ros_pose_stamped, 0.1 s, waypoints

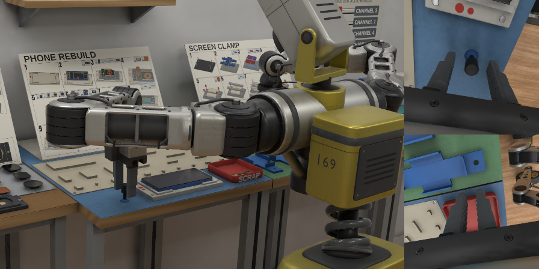R 375 -207 84, 0 0 -100, -100 5 0, 14. L 394 229 30, 0 -2 -100, -100 4 0, 45. Base. Camera -825 1048 602, 73 -62 -28, -64 -77 6
right_pose: {position: {x: 0.3753, y: -0.2071, z: 0.0836}, orientation: {x: -0.690, y: 0.724, z: 0.002, w: 0.000}}
right_gripper: {position: 0.0140}
left_pose: {position: {x: 0.3936, y: 0.2286, z: 0.0299}, orientation: {x: 0.692, y: -0.722, z: 0.008, w: 0.008}}
left_gripper: {position: 0.0455}
base: {forward: 0.0000, left: 0.0000, turn_left: 0.000}

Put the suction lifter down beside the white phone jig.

right_pose: {position: {x: 0.3751, y: -0.2071, z: 0.0836}, orientation: {x: -0.690, y: 0.724, z: 0.008, w: 0.006}}
right_gripper: {position: 0.0540}
left_pose: {position: {x: 0.3936, y: 0.2286, z: 0.0419}, orientation: {x: 0.692, y: -0.722, z: 0.008, w: 0.008}}
left_gripper: {position: 0.0595}
base: {forward: -0.0005, left: 0.0000, turn_left: 0.000}
